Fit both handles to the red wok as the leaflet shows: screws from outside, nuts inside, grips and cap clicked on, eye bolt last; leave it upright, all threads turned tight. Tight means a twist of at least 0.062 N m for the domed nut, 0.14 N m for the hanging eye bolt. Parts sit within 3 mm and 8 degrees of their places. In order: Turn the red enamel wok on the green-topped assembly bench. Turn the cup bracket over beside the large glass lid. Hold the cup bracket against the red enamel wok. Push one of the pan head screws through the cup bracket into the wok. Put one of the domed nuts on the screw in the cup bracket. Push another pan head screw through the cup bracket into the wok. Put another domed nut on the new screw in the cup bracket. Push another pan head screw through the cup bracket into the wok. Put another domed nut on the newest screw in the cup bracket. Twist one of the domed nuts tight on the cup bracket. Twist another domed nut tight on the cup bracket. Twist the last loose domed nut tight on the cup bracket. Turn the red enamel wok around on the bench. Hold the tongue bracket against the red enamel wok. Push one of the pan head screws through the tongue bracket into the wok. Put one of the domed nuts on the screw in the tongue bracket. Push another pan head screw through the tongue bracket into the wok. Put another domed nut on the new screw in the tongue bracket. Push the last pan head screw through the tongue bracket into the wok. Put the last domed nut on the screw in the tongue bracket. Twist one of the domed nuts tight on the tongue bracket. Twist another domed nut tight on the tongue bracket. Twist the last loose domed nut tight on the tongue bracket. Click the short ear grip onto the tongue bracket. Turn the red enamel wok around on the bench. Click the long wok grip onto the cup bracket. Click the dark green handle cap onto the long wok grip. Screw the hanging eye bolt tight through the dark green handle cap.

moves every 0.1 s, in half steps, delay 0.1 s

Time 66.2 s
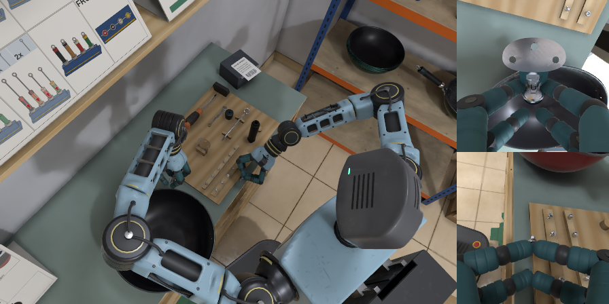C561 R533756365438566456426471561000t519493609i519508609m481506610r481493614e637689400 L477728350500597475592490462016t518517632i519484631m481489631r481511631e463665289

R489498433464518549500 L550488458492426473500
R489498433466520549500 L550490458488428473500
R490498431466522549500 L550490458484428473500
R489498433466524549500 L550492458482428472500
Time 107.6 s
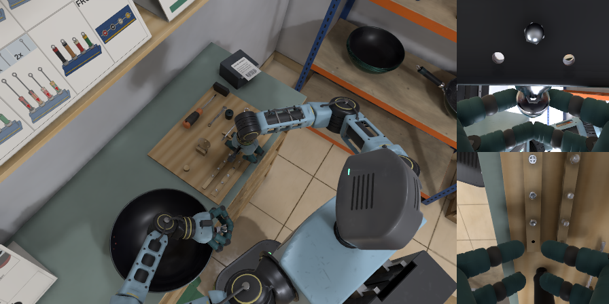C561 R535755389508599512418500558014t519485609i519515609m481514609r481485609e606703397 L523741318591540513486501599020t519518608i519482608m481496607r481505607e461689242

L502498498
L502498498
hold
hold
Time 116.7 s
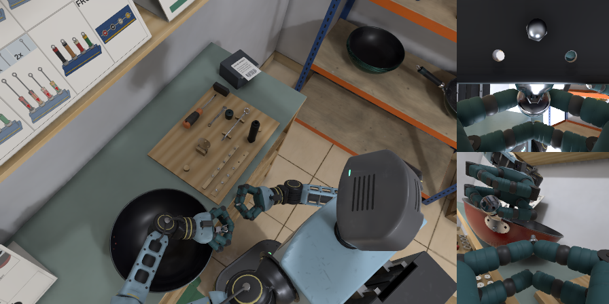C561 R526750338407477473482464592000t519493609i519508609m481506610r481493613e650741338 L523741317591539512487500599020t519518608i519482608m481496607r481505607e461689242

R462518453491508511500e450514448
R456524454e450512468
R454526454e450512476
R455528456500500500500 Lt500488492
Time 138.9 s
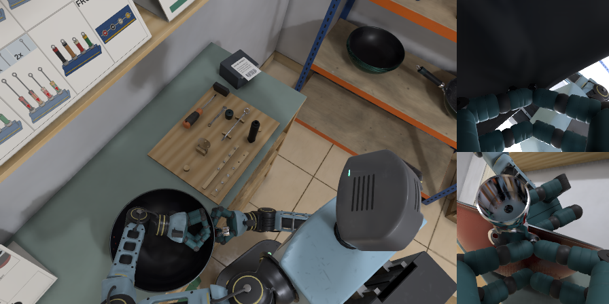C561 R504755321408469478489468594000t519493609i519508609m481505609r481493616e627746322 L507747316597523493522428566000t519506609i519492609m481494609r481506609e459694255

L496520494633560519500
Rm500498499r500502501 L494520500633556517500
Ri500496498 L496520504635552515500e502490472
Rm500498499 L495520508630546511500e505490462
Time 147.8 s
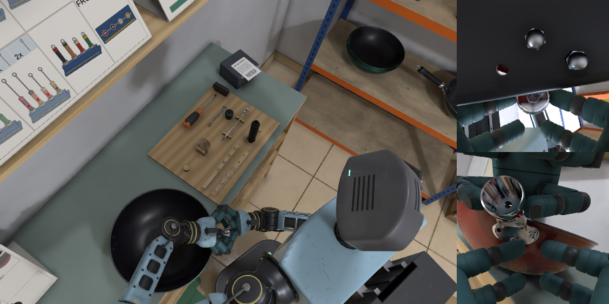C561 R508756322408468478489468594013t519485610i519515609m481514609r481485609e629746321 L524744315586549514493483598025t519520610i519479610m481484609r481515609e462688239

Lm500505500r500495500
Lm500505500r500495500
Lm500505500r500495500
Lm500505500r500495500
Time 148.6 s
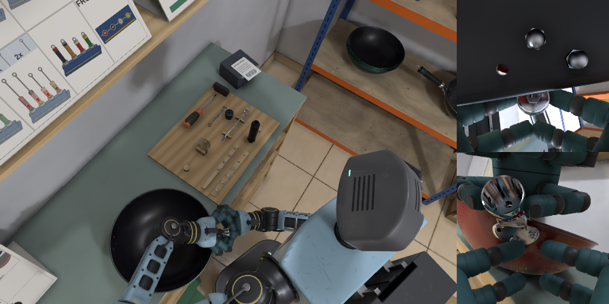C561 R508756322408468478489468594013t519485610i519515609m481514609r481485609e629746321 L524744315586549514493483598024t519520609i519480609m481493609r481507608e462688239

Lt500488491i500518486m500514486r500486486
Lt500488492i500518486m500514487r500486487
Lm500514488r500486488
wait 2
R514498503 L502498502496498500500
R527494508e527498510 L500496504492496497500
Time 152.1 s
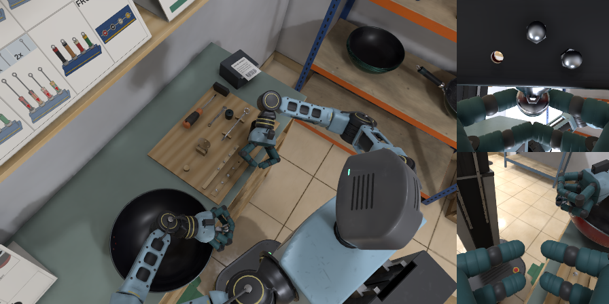C561 R542733362486546412402482507013t519485610i519515609m481514609r481485609e623715393 L524742318589544512485503599020t519518607i519482608m481495607r481505606e461688242

R493536534557510466500
R491534535559514467500
R489532537559518469500
R487530539561522471500
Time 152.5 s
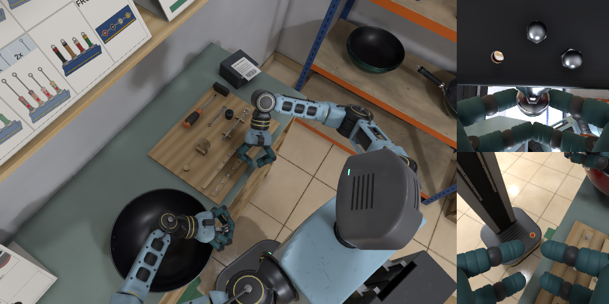C561 R541740368495572431400501507013t519485610i519515609m481514609r481485609e619709396 L524742318589544512485503599020t519518607i519482608m481495607r481505606e461688242

R485528539560526475500
R483528537562530479500
R479528532562532481500
R476530526562536483500
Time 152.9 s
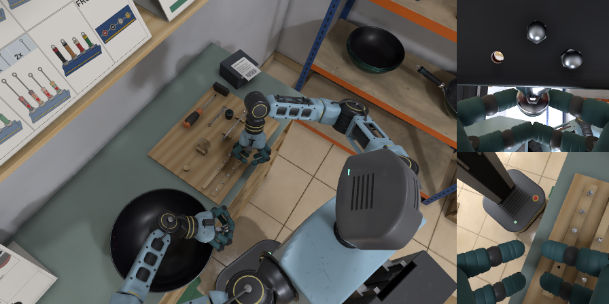C561 R539746375503592461404513524013t519485610i519515609m481514609r481485609e613705397 L524742318589544512485503599020t519518607i519482608m481495607r481505606e461688242

R470532520561538487500
R467532515561538491500
R469528510553534494500e449490490
R475522508542526497500
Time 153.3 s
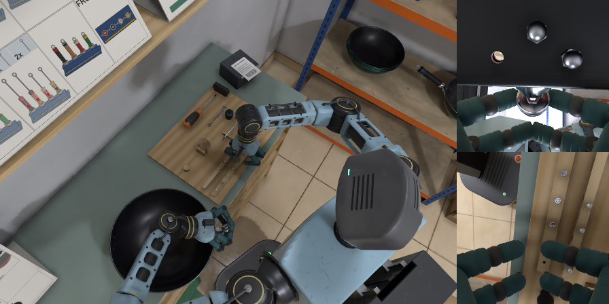C561 R534752380507600493412509547013t519485610i519515609m481514609r481485609e606703397 L524742318589544512485503599020t519518607i519482608m481495607r481505606e461688242

R486514503526516500500 Lt500489493i500519485
R494506502514508501500
hold
R502500500
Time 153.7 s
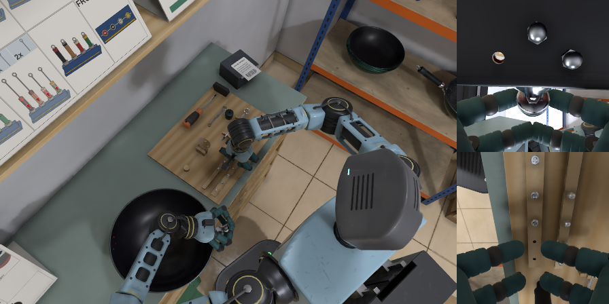C561 R530755381508599511418501558013t519485610i519515609m481514609r481485609e600702395 L524742318589544512485503599020t519518607i519482608m481495607r481505606e461688242

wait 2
L502498498
L504498498
hold
L504498498
hold
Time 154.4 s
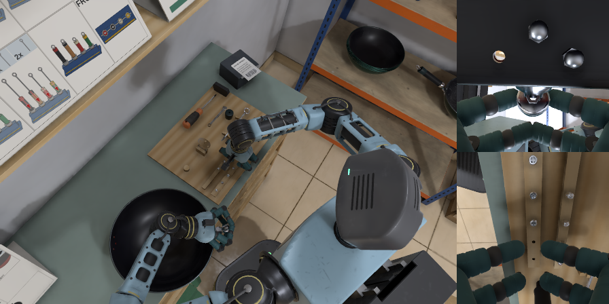C561 R530755382508599511419500558013t519485610i519515609m481514609r481485609e600702395 L524742318589544512485502599020t519518607i519482608m481495607r481505606e461688242

hold
R502508500
R502518500 L502498500
R502534500
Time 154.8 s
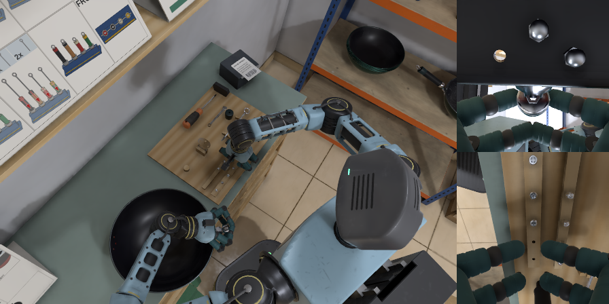C561 R530755382508599511419500558013t519485610i519515609m481514609r481485609e600702395 L524742318589544512485502599020t519518607i519482608m481495607r481505606e461688242

R502546500
R502550498
R502546498
R502532498
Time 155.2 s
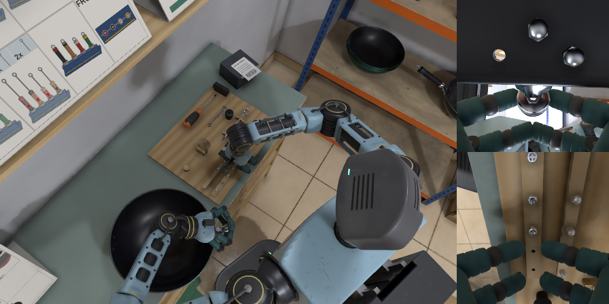C561 R530761382508599511419500558013t519485610i519515609m481514609r481485609e600705394 L524742318589544512485502599020t519518607i519482608m481495607r481505606e461688242

R502520500
hold
hold
hold
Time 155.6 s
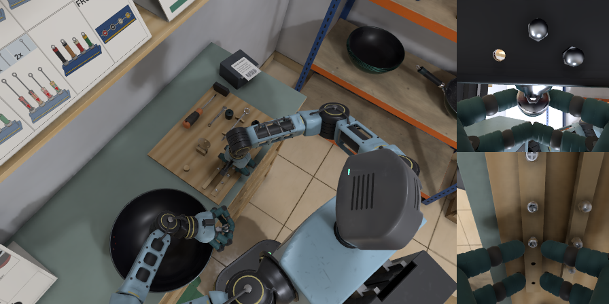C561 R530766382508599511419500558013t519485610i519515609m481514609r481485609e600707393 L524742318589544512485502599020t519518607i519482608m481495607r481505606e461688242

hold
Rt500505499i500495500m500495500r500505500
hold
Rt500505500m500495500r500505500
Rt500505500i500495500m500495500r500505500
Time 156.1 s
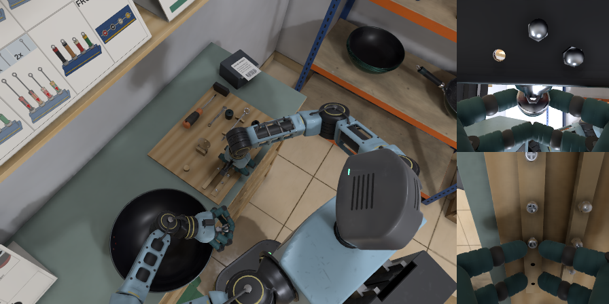C561 R530766382508599511419500558009t519488609i519513609m481512609r481487609e600707393 L524742318589544512485502599020t519518607i519482608m481495607r481505606e461688242

Rt500505500i500495500m500495500r500505500
Rt500505500i500498500m500495500r500505500
Rt500500499m500499499r500501499
Rt500501498i500497497m500498497r500502497
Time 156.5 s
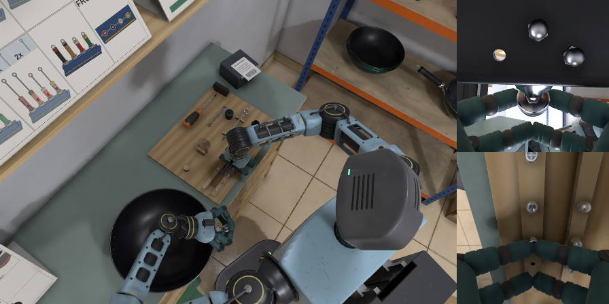C561 R530766382508599511419500558000t519493609i519509609m481506609r481493609e600707393 L524742318589544512485502599020t519518607i519482608m481495607r481505606e461688242

Rt500501498i500495496m500497496r500503496
R502498498
R502496498t500503499m500496498r500504498
R502494498i500495497
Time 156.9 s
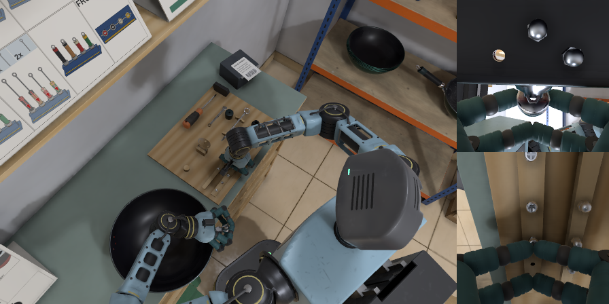C561 R530766382508599511419500558000t519493609i519508608m481506608r481493608e600707393 L524742318589544512485503599020t519518607i519482608m481495607r481505606e461688242

R502492500t500503498
R502490500
R504486500
R504482498
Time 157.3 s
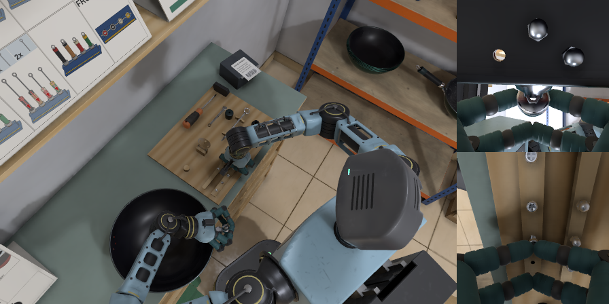C561 R530765382508599511419500558000t519493609i519508609m481506608r481494608e600706394 L524742318589544512485502599020t519518607i519482608m481495607r481505606e461688242

R504478498
R502474500
R502474500
R502476500 Lt500489494i500519484
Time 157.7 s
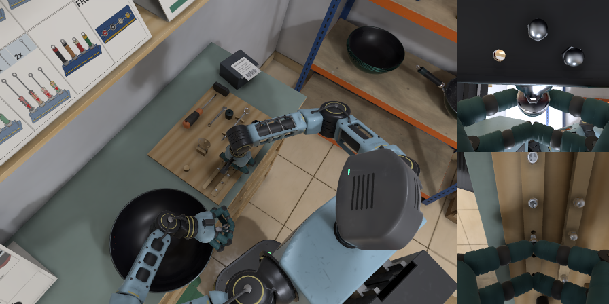C561 R530762382508599511418500558000t519493609i519508609m481506608r481494608e600705394 L524742318589544512485502599020t519518607i519482608m481495607r481505606e461688242

R502482500
hold
hold
hold
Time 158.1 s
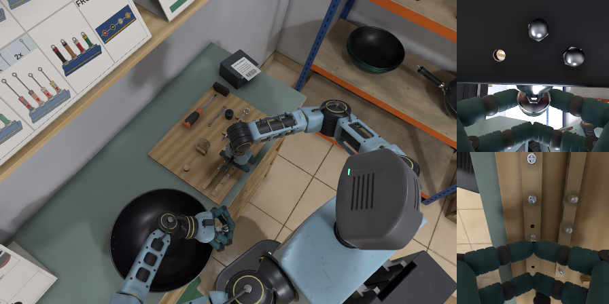C561 R530759382508599511419500558000t519493609i519508609m481506608r481494608e600704394 L524742318589544512485502599020t519519608i519482608m481495607r481505606e461688242

hold
Rm500498501r500502501
hold
Rt500503498
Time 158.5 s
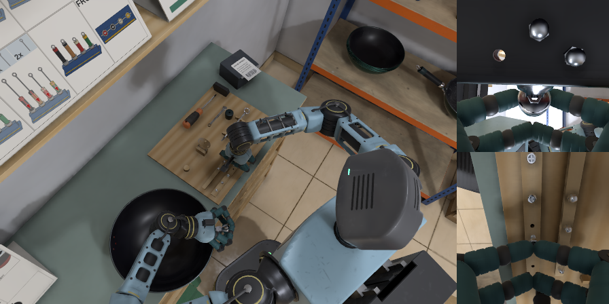C561 R530759382508599511419500558000t519493609i519508609m481506610r481493610e600704394 L524742318589544512485502599020t519519608i519483607m481495607r481505606e461688242

Rr500502501 Lt500488493i500518486
Rm500497498
hold
Rr500502501
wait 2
R503496490493500507500
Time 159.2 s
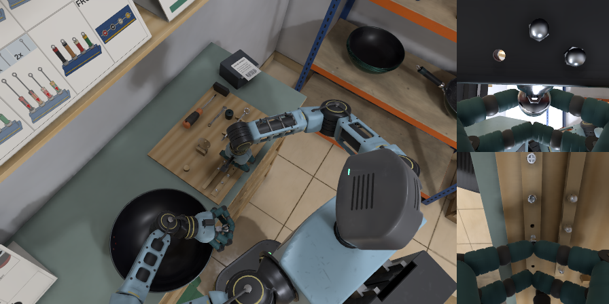C561 R530759382508599511419500558000t519493609i519508609m481506610r481493613e600704394 L524742318589544512485502599020t519519608i519483607m481495607r481505606e461688242

R503496482487498515500
R505494468478496526500
R505492460469496536500
R506492452463496541500e578520506
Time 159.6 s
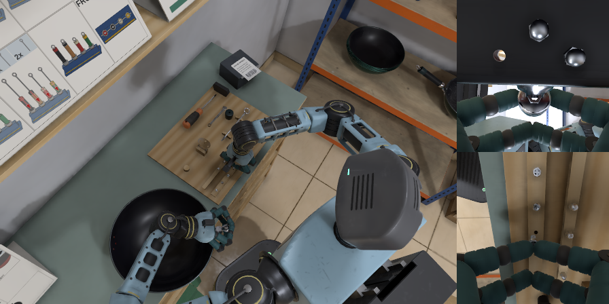C561 R530758378499600504418497557000t519493609i519508609m481506610r481493613e603705395 L524742318589544512485502599020t519519608i519483607m481495607r481505606e461688242

R504490450460496545500
R502490450458498545500
R502492450458500545500
R504492450458502545500
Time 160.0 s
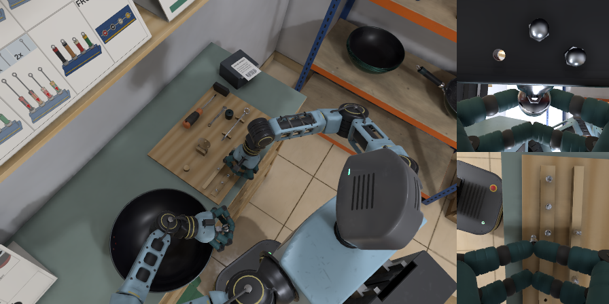C561 R530757370476596483418490557000t519493609i519508609m481506610r481493613e616709396 L524742318589544512485502599020t519519608i519483607m481495607r481505606e461688242

R504494448456504545500
R504494448456508543500 Lt500487492i500518487
R502494448454510542500
R502494448454512542500
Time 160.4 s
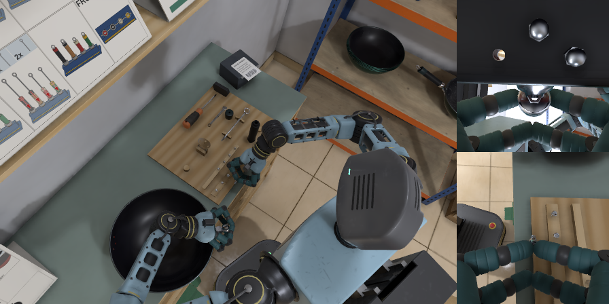C561 R529756361455581463423485562000t519493609i519508609m481506610r481493613e629713393 L524742318589544512485502599020t519519608i519483607m481495607r481505606e461688242

R502494446454512542500
R502494446454516542500
R502496446455518540500
R502496446455520540500
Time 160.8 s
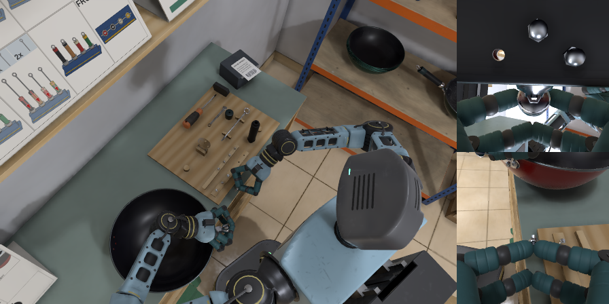C561 R529754352436557449431485571000t519493609i519508609m481506610r481493613e639718387 L524742318589544512485503599020t519519608i519482608m481495607r481505606e461688242

R502496446455522538500
R503496444455524538500
R501498444455528536500
R501498442453530536500
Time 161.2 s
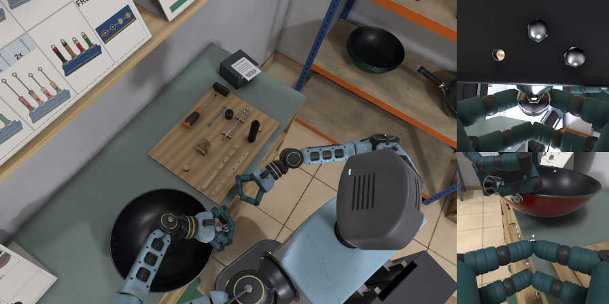C561 R529753344421529446442491581000t519493609i519508609m481506610r481493613e647724378 L524742318589544512485503599020t519519608i519482608m481495607r481505606e461688242

R499498442453532534500
R501496442455534532500
R501496442455536532500
R501496442457538531500
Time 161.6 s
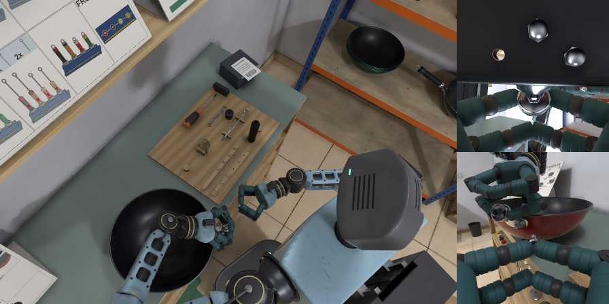C561 R528752336411504455455502589000t519493609i519508609m481506610r481493613e652735358 L524742318589544512485503599020t519519608i519482608m481495607r481505606e461688242

R499496442458538529500
R499496442460540527500
R497496444460540525500
R488502447468534520500e459484356
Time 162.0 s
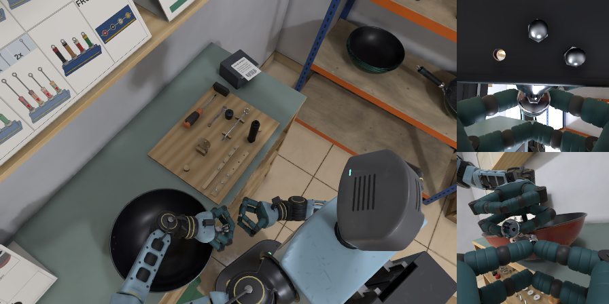C561 R528750326405478479475521595000t519493609i519508609m481506610r481493613e652739328 L524742318589544512485503599020t519519608i519482608m481495607r481505606e461688243

R478510448477524514500e452488398
R466518451487514509500e447498437
R458524454494506504500
R451528456
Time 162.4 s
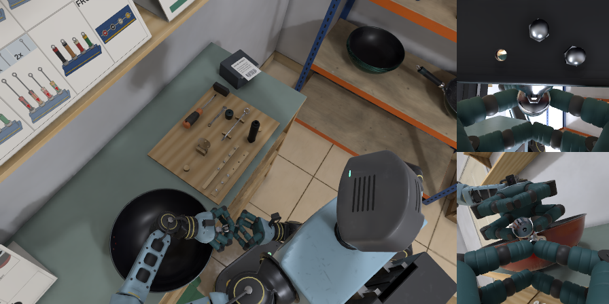C561 R524752318405469496486531594000t519493609i519508609m481506610r481493613e645737308 L524742318589544512485502599020t519519608i519482608m481495607r481505606e461688243

R451528458
R459524463
R468518471
R481512482
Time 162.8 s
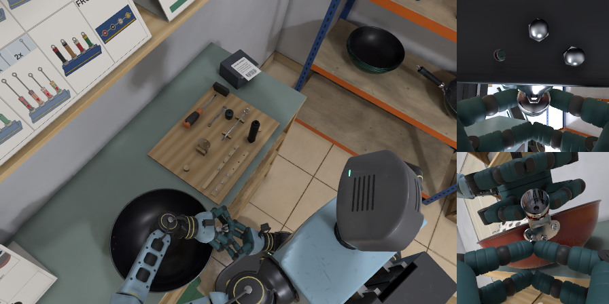C561 R516756311405468497486532594000t519493609i519508609m481506610r481493613e636738304 L524742318589544512485502599020t519519608i519482608m481495607r481505606e461688243

hold
hold
hold
hold
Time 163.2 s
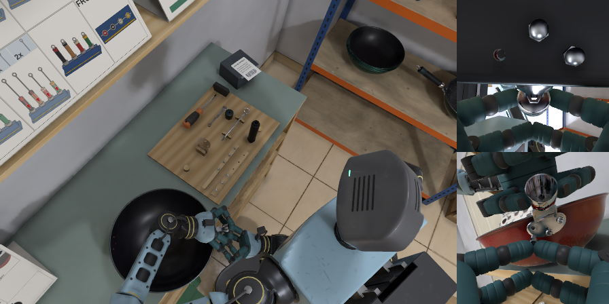C561 R514758310405469496486532594000t519493609i519508609m481506610r481493613e633739303 L524742318589544512485502599020t519519608i519482608m481495607r481505606e461688243

R498496500
R494494500
R488490501
R484488501
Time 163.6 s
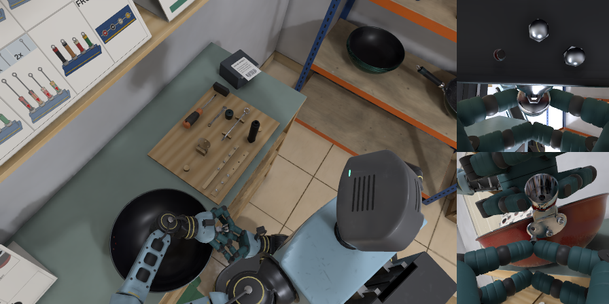C561 R513757310405469496486532594000t519493609i519508609m481506610r481493613e633739303 L524742318589544512485502599020t519519608i519482608m481495607r481505606e461688243

R482488501
R484492499 Lt500487491i500518488
R488496497
R494498498
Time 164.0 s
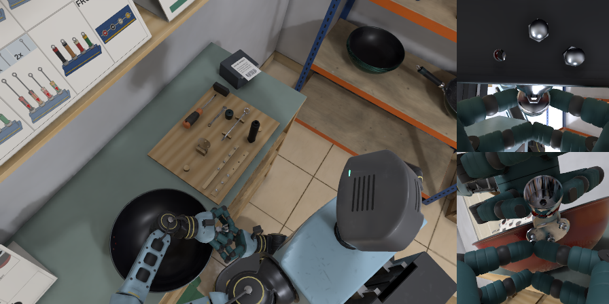C561 R510756310405469496486532594000t519493609i519508609m481506610r481493613e631739303 L524742318589544512485502599020t519519608i519482608m481495607r481505606e461688243

hold
R500498500
hold
hold
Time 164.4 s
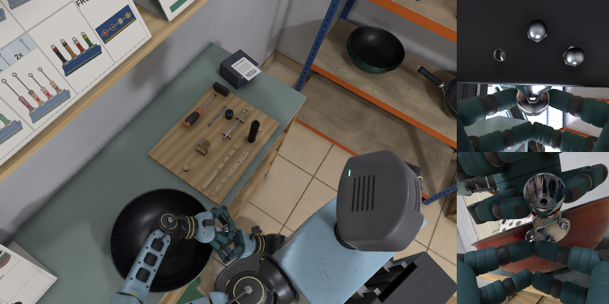C561 R510756310405469496486532594000t519493609i519508609m481506610r481493613e630739303 L524742318589544512485502599020t519518608i519482609m481495607r481505606e461688243

hold
R500500498
R498500496
R496500496
R496498498
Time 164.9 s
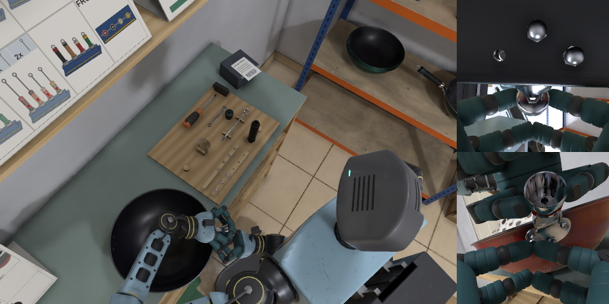C561 R509756309405469496486532594000t519493609i519508609m481506610r481493613e630739303 L524742318589544512485502599020t519518608i519482609m481495607r481505606e461688243

R496498500
hold
R498498500
R498498500
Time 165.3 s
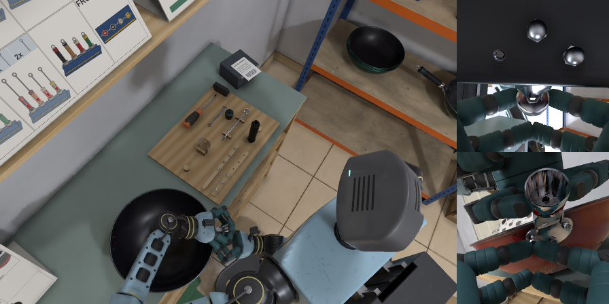C561 R508756309405469496486532594000t519493609i519508609m481506610r481493613e629739303 L524742318589544512485502599020t519518608i519482609m481495607r481505606e461688243

R498496500 Lt500488492i500519486
R498496500
R498496500e497506508
R498496500e499506512
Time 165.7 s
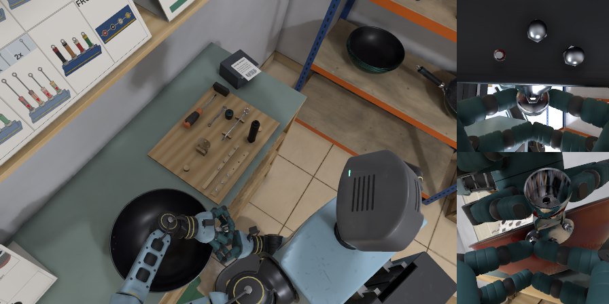C561 R507755309405469496486532594000t519493609i519508609m481506610r481493613e629740303 L524742318589544512485502599020t519518608i519482608m481495607r481505606e461688243

R498498500
R498498500
R498498500
hold
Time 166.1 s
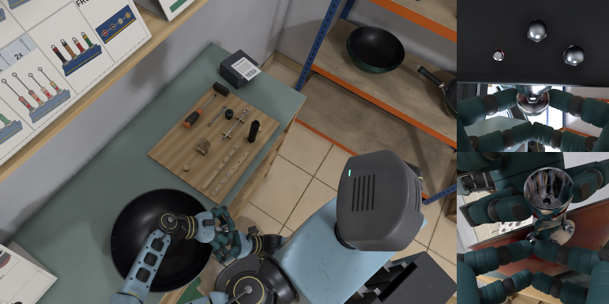C561 R507755309405469496486532594000t519493609i519508609m481506610r481493613e628740304 L524742318589544512485502599020t519518608i519482608m481495607r481505606e461688243

hold
hold
Lt500491494i500515490m500511491r500489491
Lt500497498i500505497m500504497r500496497
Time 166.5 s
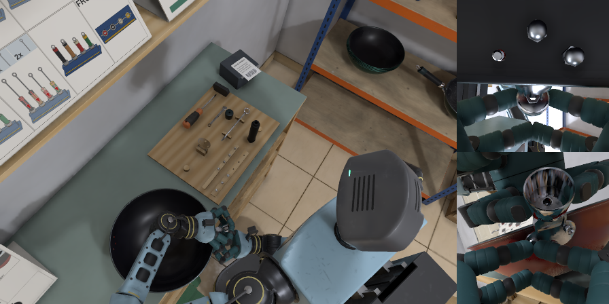C561 R506755309405469496486532594000t519493609i519508609m481506610r481493613e628740304 L524742318589544512485502599020t519518608i519482608m481495607r481505606e461688243

Lt500501500i500499500m500499500r500501500
Lt500503500i500497500m500497500r500503500
Lt500504500i500495500m500495499r500505499
Lt500513508i500488506m500481504r500519504
